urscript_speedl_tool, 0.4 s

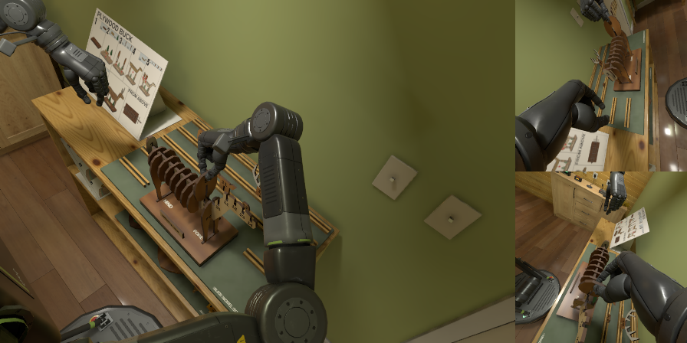R -37 542 439, -20 97 -17, -69 -1 73, 0, tips 15 37 124, 16 53 126, 7 44 65, -10 42 58, -21 41 53. L -343 552 646, 0 100 -1, -99 0 14, 5, tips 15 -33 125, 16 -61 125, 6 -44 74, -10 -40 66, -21 -39 60. Base. Camera 1703, 11 76 64, 99 -14 0

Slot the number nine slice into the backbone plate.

speedl(in_tool([-0.014, 0.001, 0.054, 0.00, 0.00, 0.00]), a=5) # right
rq_move(255) # right
set_thumb([0.000, 0.000, 0.000]) # right
set_index([0.000, 0.000, 0.000]) # right
set_middle([0.000, 0.000, 0.000]) # right
set_ring([0.000, 0.000, 0.000]) # right
set_little([0.000, 0.000, 0.000]) # right
speedl(in_tool([0.001, -0.001, 0.000, 0.00, 0.00, 0.00]), a=5) # left
rq_move(241) # left
set_thumb([0.000, 0.000, 0.000]) # left
set_index([0.000, 0.000, 0.000]) # left
set_middle([0.000, 0.000, 0.000]) # left
set_ring([0.000, 0.000, 0.000]) # left
set_little([0.000, 0.000, 0.000]) # left
set_base([0.000, 0.000, 0.000])
